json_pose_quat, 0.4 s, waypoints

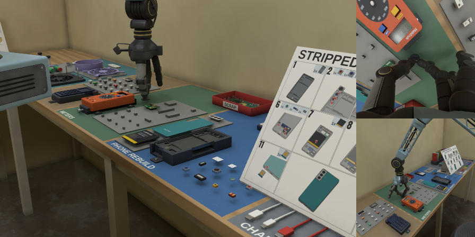R 738 99 47, 0 0 -100, 91 41 0, 5, tips 0 -14 176, 30 105 171, 0 14 178, -30 105 171. Camera -325 -747 390, 79 53 -32, 55 -83 -2
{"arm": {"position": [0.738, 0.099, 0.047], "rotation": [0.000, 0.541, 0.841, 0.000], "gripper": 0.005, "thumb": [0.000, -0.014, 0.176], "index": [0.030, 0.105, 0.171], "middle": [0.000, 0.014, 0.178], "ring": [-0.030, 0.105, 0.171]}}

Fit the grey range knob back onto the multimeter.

{"arm": {"position": [0.738, 0.099, 0.050], "gripper": 0.000, "thumb": [0.000, 0.022, 0.154], "index": [0.030, 0.096, 0.176], "middle": [0.000, -0.039, 0.139], "ring": [-0.030, 0.098, 0.176]}}
